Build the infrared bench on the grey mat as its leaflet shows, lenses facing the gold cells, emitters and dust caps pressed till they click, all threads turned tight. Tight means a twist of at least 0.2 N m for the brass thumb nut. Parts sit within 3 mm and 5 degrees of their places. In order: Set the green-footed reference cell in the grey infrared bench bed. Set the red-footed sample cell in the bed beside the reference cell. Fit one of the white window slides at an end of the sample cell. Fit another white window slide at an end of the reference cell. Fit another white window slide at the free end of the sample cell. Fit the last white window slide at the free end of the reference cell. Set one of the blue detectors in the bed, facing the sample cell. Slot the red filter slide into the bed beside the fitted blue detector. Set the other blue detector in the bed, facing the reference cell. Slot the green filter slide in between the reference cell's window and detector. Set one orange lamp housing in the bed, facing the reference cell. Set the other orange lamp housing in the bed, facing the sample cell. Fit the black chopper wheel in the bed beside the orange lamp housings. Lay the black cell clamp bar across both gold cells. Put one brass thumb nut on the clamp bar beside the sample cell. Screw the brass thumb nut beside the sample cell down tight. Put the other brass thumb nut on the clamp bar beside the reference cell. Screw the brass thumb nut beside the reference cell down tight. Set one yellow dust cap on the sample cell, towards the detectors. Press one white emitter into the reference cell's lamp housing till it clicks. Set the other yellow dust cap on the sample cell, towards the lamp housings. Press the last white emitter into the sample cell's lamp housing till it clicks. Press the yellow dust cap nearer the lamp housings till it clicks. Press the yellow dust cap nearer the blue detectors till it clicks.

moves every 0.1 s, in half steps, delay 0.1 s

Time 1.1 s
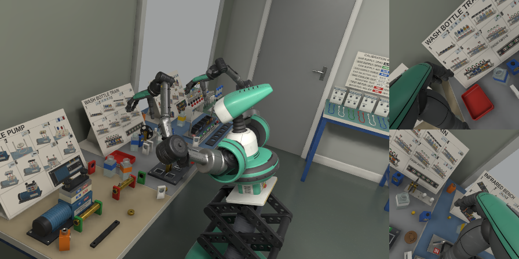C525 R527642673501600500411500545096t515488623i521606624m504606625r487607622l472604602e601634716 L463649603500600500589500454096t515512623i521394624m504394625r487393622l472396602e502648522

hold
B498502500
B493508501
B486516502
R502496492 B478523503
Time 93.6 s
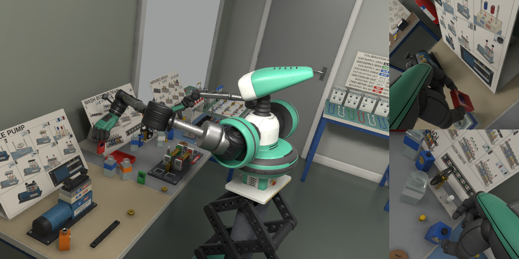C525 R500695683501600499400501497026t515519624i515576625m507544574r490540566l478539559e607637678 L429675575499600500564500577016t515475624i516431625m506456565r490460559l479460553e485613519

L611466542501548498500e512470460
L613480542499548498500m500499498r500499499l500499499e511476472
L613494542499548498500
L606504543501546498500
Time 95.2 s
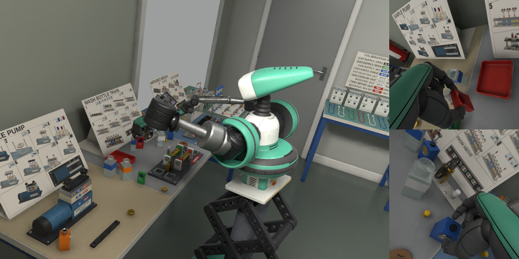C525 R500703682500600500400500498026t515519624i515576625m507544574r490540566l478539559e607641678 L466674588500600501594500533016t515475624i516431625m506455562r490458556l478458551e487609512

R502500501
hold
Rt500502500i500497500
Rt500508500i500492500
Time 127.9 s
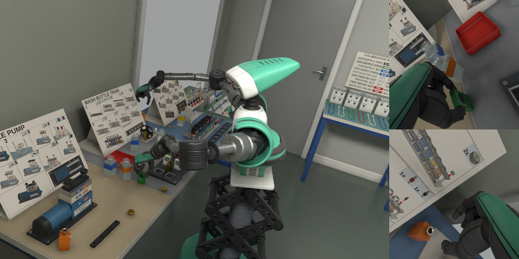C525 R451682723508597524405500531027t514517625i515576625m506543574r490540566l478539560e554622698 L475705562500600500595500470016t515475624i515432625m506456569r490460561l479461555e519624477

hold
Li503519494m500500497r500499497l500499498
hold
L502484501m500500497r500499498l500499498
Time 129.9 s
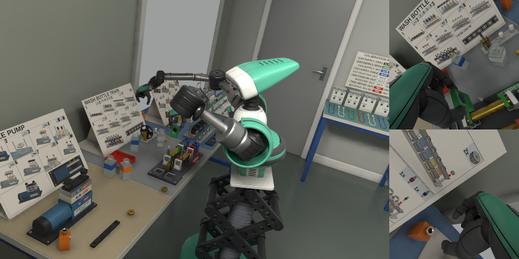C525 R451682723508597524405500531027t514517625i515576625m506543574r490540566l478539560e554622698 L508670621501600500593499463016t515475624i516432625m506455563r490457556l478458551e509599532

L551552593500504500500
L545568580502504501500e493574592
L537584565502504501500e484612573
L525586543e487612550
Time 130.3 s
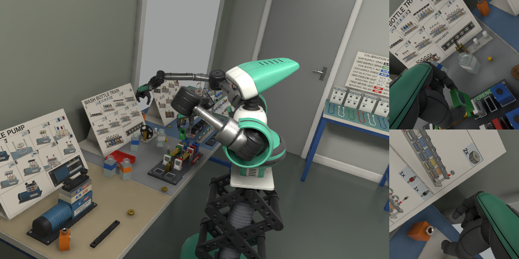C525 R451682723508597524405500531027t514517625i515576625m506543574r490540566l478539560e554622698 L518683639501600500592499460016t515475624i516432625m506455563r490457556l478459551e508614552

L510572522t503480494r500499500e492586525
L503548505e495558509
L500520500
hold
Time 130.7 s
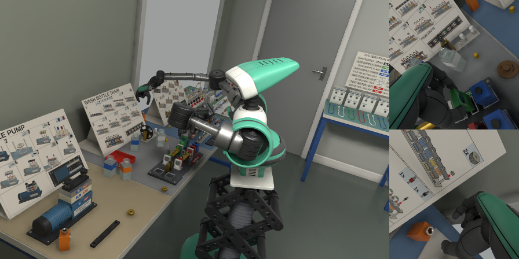C525 R451682723508597524405500531027t514517625i515576625m506543574r490540566l478539560e554622698 L520694642501600500592499460016t516475624i516432625m506455563r490457556l478458551e507626556

hold
hold
L499504498500502500500
L497508497e495516494
L497510495499502502500e495522494
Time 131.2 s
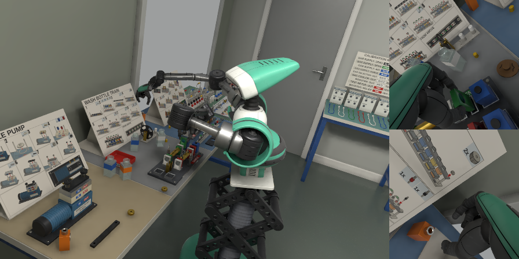C525 R451682723508597524405500531027t514517625i515576625m506543574r490540566l478539560e554622698 L519695642501600500591500459016t516475624i516432625m506455563r490457556l478458551e506628555

L499510498e497522497
L500510500e499520498
L500512500e499522498
L500510500e499522498
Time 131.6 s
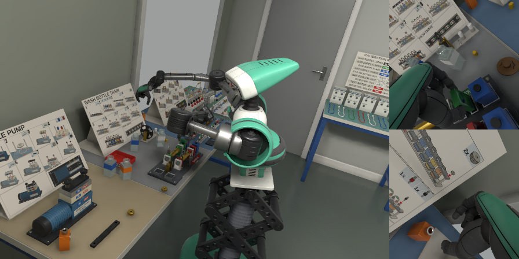C525 R451682723508597524405500531027t514517625i515576625m506543574r490540566l478539560e554622698 L519697642500600500591500459016t516475624i516432625m506455563r490457556l478458551e506632554

L501510498e499524498
L501510498e499524496
L500510500e501522498
L502510501e501524498
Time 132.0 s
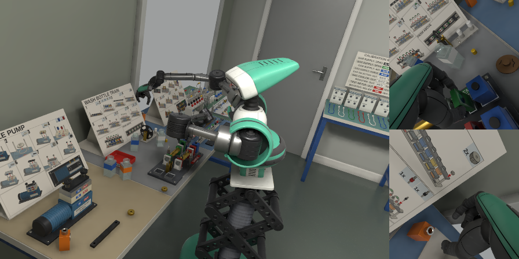C525 R451682723508597524405500531027t514517625i515576625m506543574r490540566l478539560e554622698 L519700642500600500591500459016t516475624i516432625m506455563r490457556l478458551e506637554

L502510501e501522498
L500510500e501524496
L501510498e501524496
L501510498e501524496
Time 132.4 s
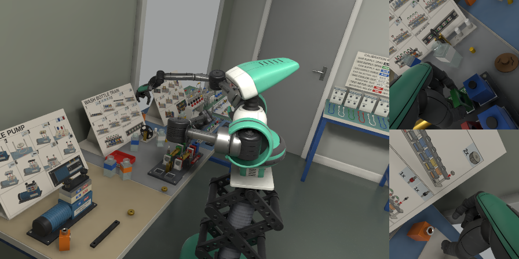C525 R451682723508597524405500531027t514517625i515576625m506543574r490540566l478539560e554622698 L519702642500600500591500459016t516475624i516432625m506455563r490457556l478458551e506642553

L500508500
L500498500
hold
L500500500
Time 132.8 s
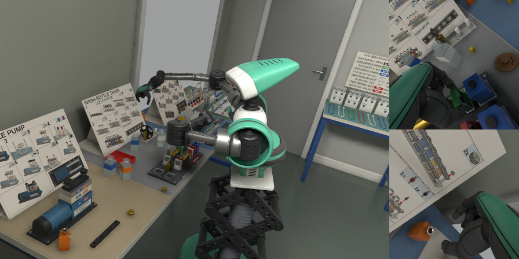C525 R451682723508597524405500531027t514517625i515576625m506543574r490540566l478539560e554622698 L519702642500600500591500459016t516475624i516432625m506455563r490457556l478458551e506644553

hold
hold
hold
R501518498 Lt502483495i501517495
R501538496500498500500 L501500498t501492498i500508498
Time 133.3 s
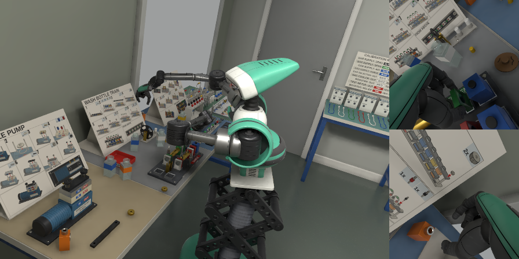C525 R451685722508597524405500531027t514517625i515576625m506543574r490540566l478539560e554623698 L519702642500600500591500459016t516475624i515432625m506455563r490457556l478458551e506644553

R502554494 Lt500501500i501500500
R501556496500498500500 Li501499500
R501558498 L500500500t500502500i501499500
R500556500 Lt500502500i500498500
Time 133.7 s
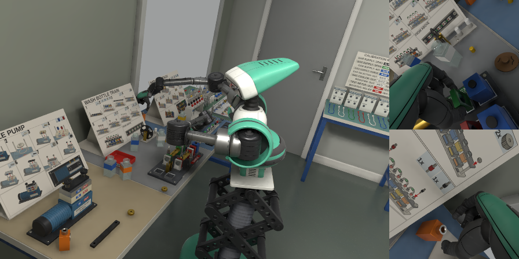C525 R451695722508597524404501529027t514517625i515576625m506543574r490540566l478539560e553627698 L519702641500600500591500459020t516477624i516429625m506455563r490457556l478458551e506644553

R501550498 Lt500504500i500497500
R501538498e491508495 Lt500503500i500497500
R502520501 Lm500501505r500502504l500501504
Lt499501500i499499500m500502507r500501503l500501503
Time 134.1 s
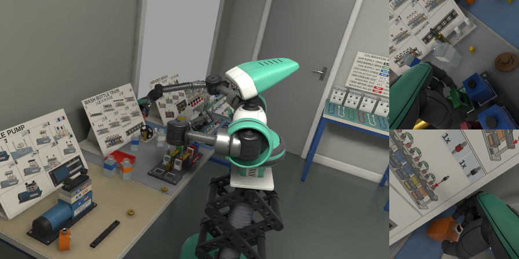C525 R451704722508597524404500529027t514517625i515576625m506543574r490540566l478539560e551629697 L519702641500600500591500459024t516480624i516426625m506456566r490458558l478459553e506644553

Lm500502507r500502506l501502506
Lm500500506r500501504l501500503
R500500500 Lr500500504l500499503
Lm500499503r500500502l500500502
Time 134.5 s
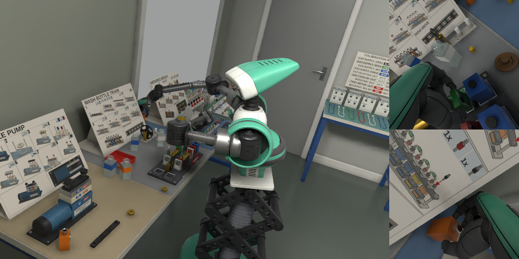C525 R451704722508597524404500529027t514517625i515576625m506543574r490540566l478539560e551629697 L519702641500600500591500459024t515481624i515426625m506457573r490459563l478460557e506644553

Rt500506500i500495500 L500484500r500500502
Ri500490500 L500456500r500500502e499506496
Rt500506500i500495500 L500438494t500501500i500499500r500500502l501500501e497502491
Rt500505500i500498500 L496440484r500501501
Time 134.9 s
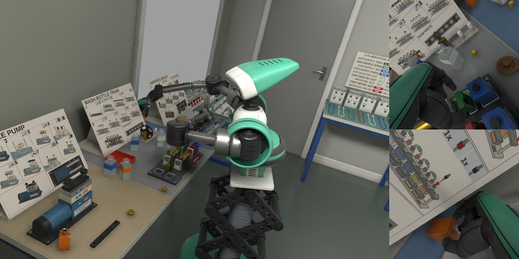C525 R451704722508597524404500529019t514523625i515570626m507543574r490540566l478539560e551629697 L519693641500600500591500459025t515481624i515425625m506456574r490459566l479460559e506644552

Rt501504499i501496499 L482448463498496499500l501501501
Rt501511497i502486497m500500497r500500498l501501498 L466460431496492501500
Rt502519495i503478494r500500497 L454470405496490501500e476484413
Rt502522494i503477493m500500497r500500497l501501497 L447480390496488501500e479484396
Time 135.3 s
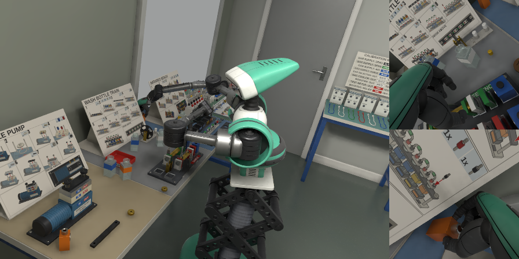C525 R451704722508597523404500529016t515524624i515568625m507543572r490540564l479540558e551629697 L512686628499600498593500463026t515481624i515425625m506456574r490460566l479461560e502641540

R501484498t502523493i503478493m500500497r500500497 L445484385496488501500e487488390
R501458498m500500497r500500497l500500498 L445486383496488501500e497490384
R500424500m500500497r500500497l500500498 L445490383496488501500e507492385
R500392500m500500497r500500497l500500498 L445490385495488503500e518490386
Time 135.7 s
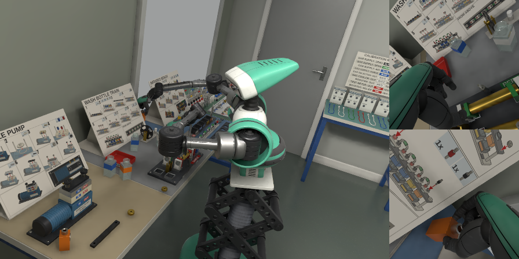C525 R451696722508597524404500529016t515525624i515568625m507543569r490540561l479540555e553627698 L500683604499600496596500471026t515481624i515425625m506456574r490460566l479461560e501638516

R507382490 L447494384494488500500e527492389
R519384472m500500497r500501497l500501498 L447494386494488500500e535490391
R533402452500502500500 L445496385494488500500e544492394
R544418430 L445496385496488501500e553492399
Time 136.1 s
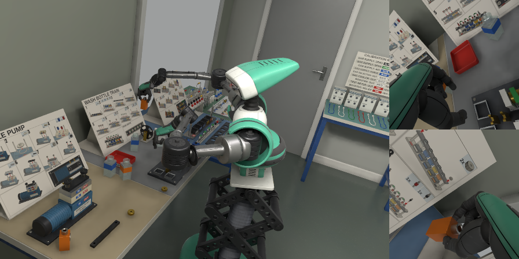C525 R456670715507597524405500530016t515525624i515568625m507544565r490541557l478541552e559619700 L487682577499600492598500481026t515481624i515425625m506456574r490460566l479461560e508637492

R554434412500502500500m500501498r500501499l500501498 L445496385496488501500
R559450403498502499500 L447498386496488501500
R556458398498504499500 L445496385496486501500
R555470393m500501499r500501499e516482501 L445500385494486500500
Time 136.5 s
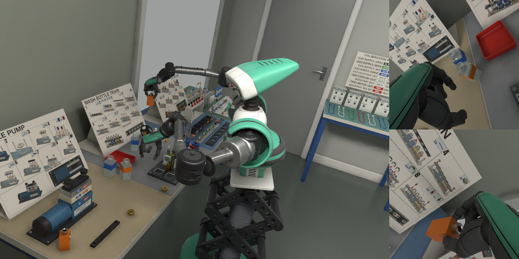C525 R468660694507597524405499532016t515525624i515568625m507545563r490542556l478542551e568617703 L475681552499599489600499490026t515481624i515425625m506456574r490460566l479461560e522636474

R552476388499504498500 L445500385494488500500
R551482386 L445500385496488501500
R548488383499502498500 L445502385496488501500
R544492382499502498500 L445502385495488503500e546492472
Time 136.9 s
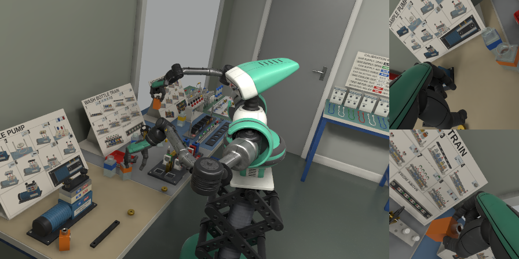C525 R477657674508597524406500533017t515525624i515568625m507545562r490542556l478542551e568613702 L464681531501599486600499498026t515481624i515425625m506456574r490460566l479461560e534635464

R540496381499504498500 L445504385496488501500e540492477
R536500379498504499500 L445504385496488501500e530496484
R535506377e446460459 L447506386494488500500e521498487
R531512378498502499500e438460448 L447506386494488500500
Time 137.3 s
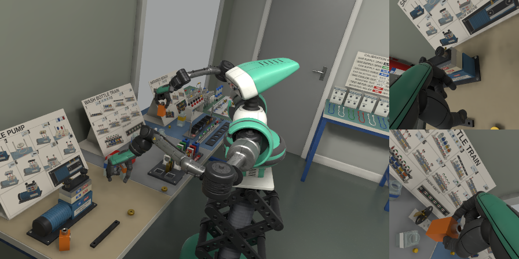C525 R485657649509597523406500535017t515525624i515568625m507545562r490542556l478542551e559606696 L453683507502598482600499506026t515481624i515425625m506456574r490460566l479461560e541634460

R526514378498504499500e432458436 L444506387496488501500
R522522377 L445510385496488501500
R520524379499502498500 L444512387496488501500
R515530381499502498500 L446514388496488501500
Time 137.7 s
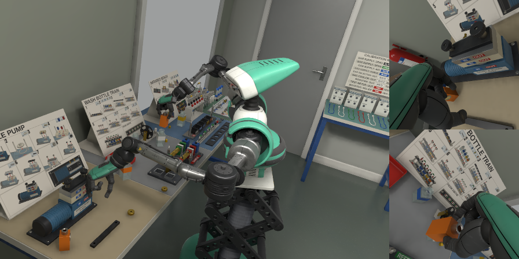C525 R490662623509597523407500537017t515525624i515568625m507545562r490542556l478542551e544599680 L441685482504598480599499515026t515481624i515425625m506456574r490460566l479461560e541635460

R512538385e431490402 L446518390496488501500
R509546386498502499500 L447524392494488500500
R506554391498504499500 L454530409496490501500
R502564396 L465532435496492501500
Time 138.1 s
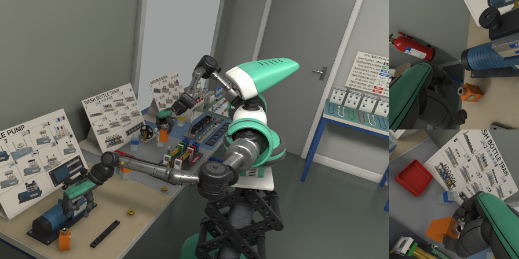C525 R492671599511597522408501539017t515525624i515568625m507545562r490542556l478542551e529600659 L430690460507597477597499523026t515481624i515425625m506456574r490460566l479461560e534637463

R502576411e456536405 L479526465
R501588427499502502500e465540414 L493514489
R500586450 L500502500
R500574473 L501500502499500502500
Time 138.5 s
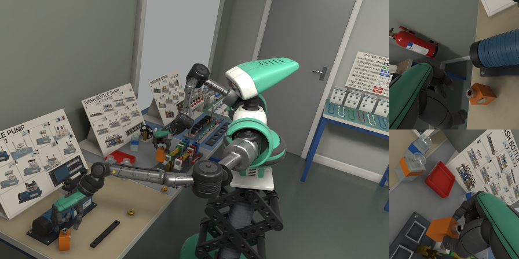C525 R493691582511597522409501541017t515525624i515568625m507545562r490542556l478542551e521608640 L427693455507597476597499525026t515481624i515425625m506456574r490460566l479461560e532638465

R500548492
R500520500
hold
hold
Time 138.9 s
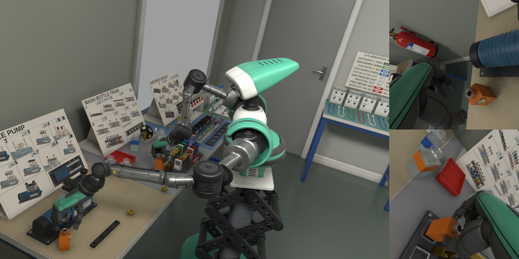C525 R492695582510597522409501541017t515525624i515568625m507545562r490542556l478542551e520612638 L427693455507597476597500525026t515481624i515425625m506456574r490460566l479461560e532638465

hold
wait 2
R501498502 L499498502
hold
hold
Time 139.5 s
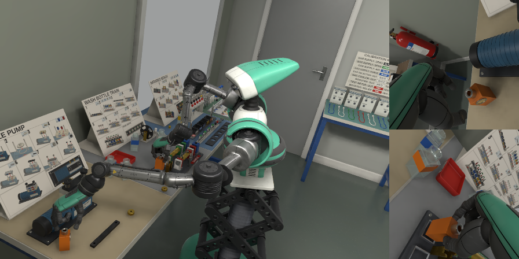C525 R492695582510597522409501541017t515525624i515568625m507545562r490542556l478542551e520612639 L427693455507597476597500525026t515481624i515425625m506456574r490460566l479461560e532638465

hold
R500500500
R502504499504500499500
R503508497
R502510499
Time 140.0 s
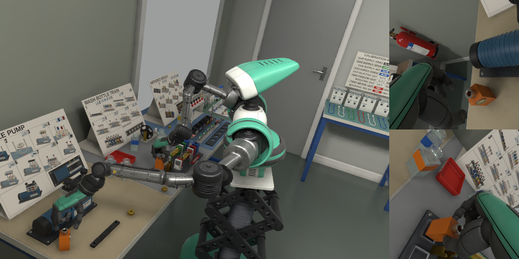C525 R493696582511597524409500541017t515525624i515568625m507545562r490542556l478542551e519613637 L427693455507597476597500525026t515481624i515425625m506456574r490460566l479461560e532638465

R500510500
R500510500
R500510500e495520503
R502510501e494526507
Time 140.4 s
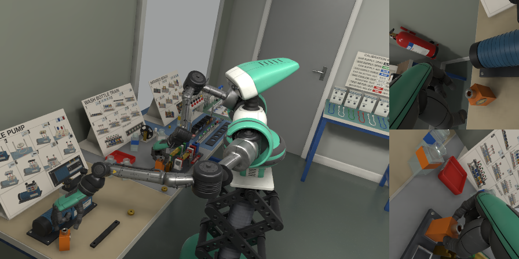C525 R493699582511597524409500541017t515525624i515568625m507545562r490542556l478542551e519615637 L427693455507597476597500525026t515481624i515425625m506456574r490460566l479461560e532638465

R502510501e495522503
R500510500
R500510500
R500508500
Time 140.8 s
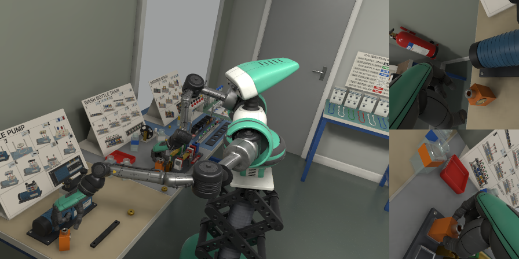C525 R493701582511597524409500541017t515525624i515568625m507545562r490542556l478542551e518618638 L427693455507597476597500525026t515481624i515425625m506456574r490460566l479461560e532638465

R502508501
R500498500t503522494r499501500
hold
hold
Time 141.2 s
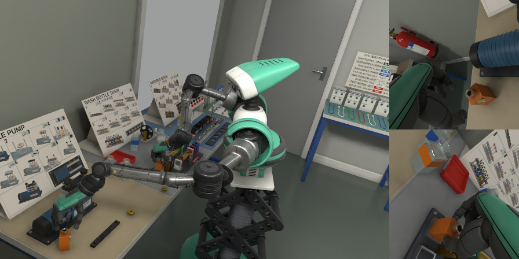C525 R493701582511597524409500541017t515525624i515568625m507545562r490543556l478542551e518618638 L427693455507597476597500525026t515481624i515425625m506456574r490460566l479461560e532638465

R502500501
hold
hold
Rt502518496i502482495 L492508512500498500500
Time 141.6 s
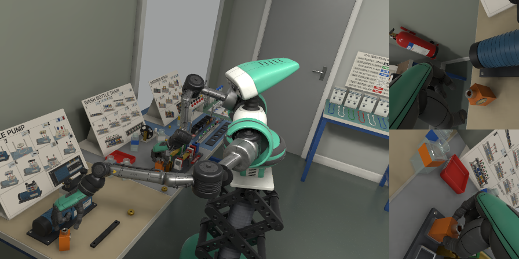C525 R493701582511597524409500541017t515525624i515568625m507545562r489543556l478542551e518618638 L427693455507597476597500525026t515481624i515425625m506456574r490460566l479461560e532638465

Rt501507499i501493499 L485520521500496500500
Rt500499500i500501500 L486534519
Rt500499500 L493540508
R500500500502500501500t500498500i500501500 L499540502
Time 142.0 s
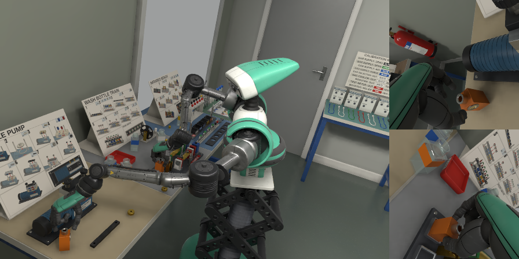C525 R493701582511597524409500541020t515523625i515570625m507545562r489543556l478542551e518618638 L425700458507597476596499527026t515481624i515425625m506456574r490460566l479461560e529640468

Rt500498500i500502500 L500536500499500502500
Rt500495500i500505500m500500501r500499501l500500501 L500522500
Rt500496500m500499505r500498503l501498504
Rt500498500m500498507r500499503l500499503
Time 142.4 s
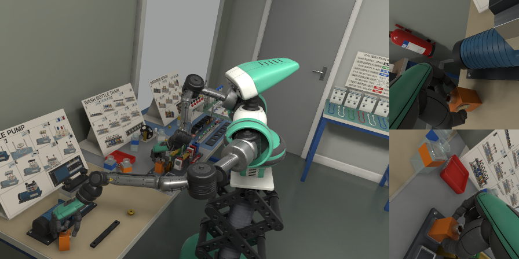C525 R493701582511596524409500541026t514519625i515574625m507545564r490542557l478541552e518618637 L424705458506597476596500527026t515481624i515425625m506456574r490460566l479461560e528642468

R502500501m500498508r500499506l501498505
Rm500500506l500500503
Rm500500504r500500504l500500503
R500482500r500500502l501500502 Lt500495500i500506500
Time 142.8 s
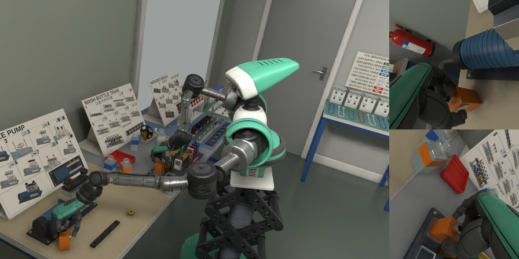C525 R493701582511596524409500541026t514519625i515575625m507543573r490541564l478540557e518618637 L424705458506597476596500527025t515481624i515425625m506456574r490460566l479461560e528642468

R500454500498500499500r500500502l501500502 Lt500490500i500510500
R501432502491500503500 Lt500494499i500506499m500500499l500500499
R503430505478500510500l500500501 Lt500501500i500501500m499500500l500499500
R502444507471500514500r500499501 Lt500495499i501507498
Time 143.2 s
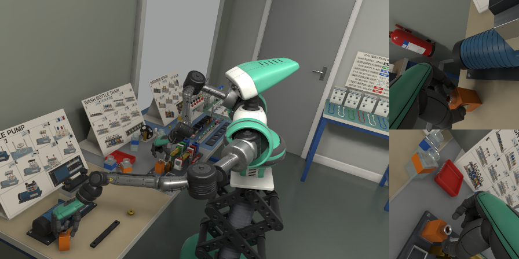C525 R493689582507598517409500541026t514519625i515575625m507543574r490541565l478540559e520613644 L424705458506597476596500527018t515476624i515431625m506456574r490460566l479461559e528642468

R502468507469500514500e518484560 Lt501486497i502516496m500500497r500500498l500499498
R503486503476500510500l501499501 Lt502478494i503523493r500500497
R502496501 Lt502478494m501500497r500500497l501500497
L500484500m500500497r500500497l501500498
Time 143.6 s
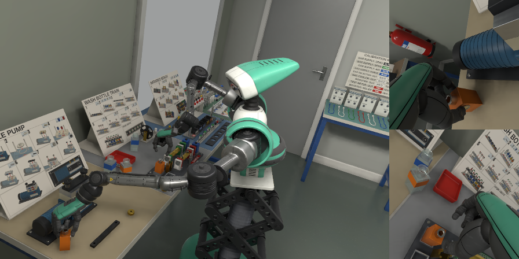C525 R493685582500600501409500540026t514519625i515575625m507543574r490540566l479539560e522611653 L425705459506597476596500527015t515475624i515434625m506456571r490460563l479460557e528642468

R500500500500500500500 L500458500m500500497r500500497l501500498
L503426503m500500497r500500497l500500498
L509400511
L517392532m500500497r500499497l500500498
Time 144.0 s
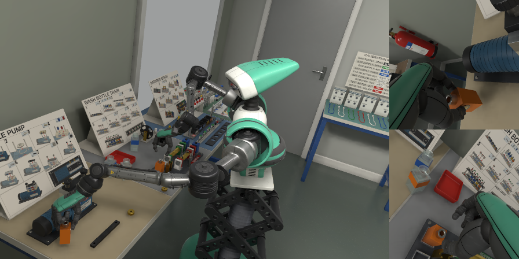C525 R493685582500600501409500540026t514519625i515575625m507543574r490540566l479539560e522611653 L425691459506597476596500527015t515475624i515434625m507456567r490460560l479460554e530638466

L533404556
L545424578m500500497r500499498l500499498
L552442591501500498500e523480486
L556458598
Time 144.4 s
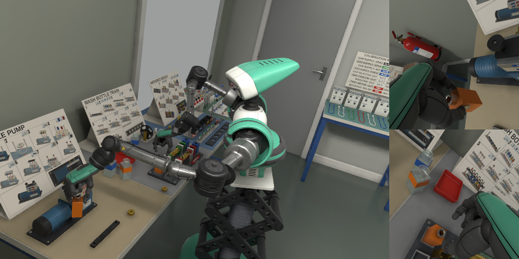C525 R493685582500600501409500540026t514519625i515575625m507543574r490540566l479539560e522611653 L435673476506597476596501527015t516475624i515434625m507456564r490459557l478459552e535634463

L559468603m500499499r500499499l500499499
L562480605
L562488606
R500498500 L560498606r499499499
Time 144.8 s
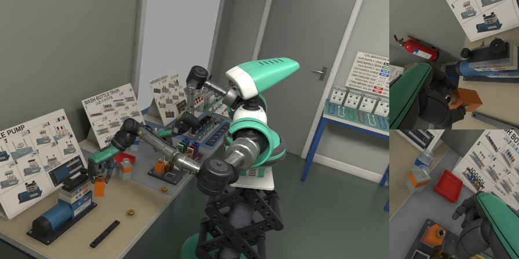C525 R493685582500600501409500540026t514519625i515575625m507543574r490540566l479539560e522611653 L447669495506597476596501527015t516475624i515434625m507455563r490458556l478458551e536633462

L560506606
L552514591e477498514
L536522567
L521522540
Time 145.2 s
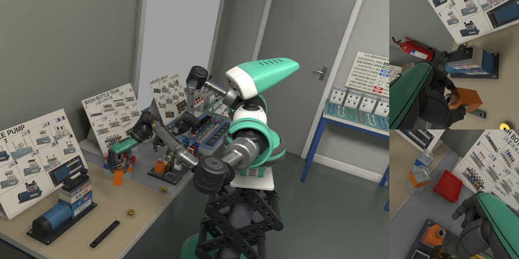C525 R493685582500600501409500540026t514519625i515575625m507543574r490540566l479539560e522611653 L457672513506597476596501527015t516475624i515434625m507455563r490458556l478458551e532633465

hold
L503502503
hold
hold
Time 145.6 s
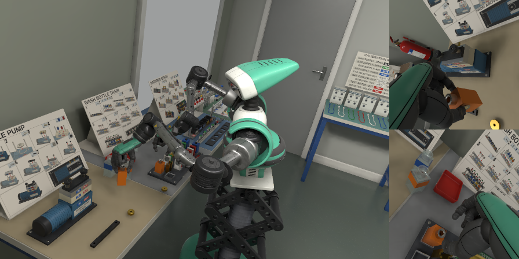C525 R493685582500600501409500540026t514519625i515575625m507543574r490540566l479539560e522611653 L458674516507597476596500527015t516475624i515434625m507455563r490458556l478458551e531633465

Rt501499500i500501500m499500501
Rt500493501i502509501m499501512
Rt500482501i503516501m498510532
Rt500475499i506525499m498538546
Rt501477497i506518499m501559536
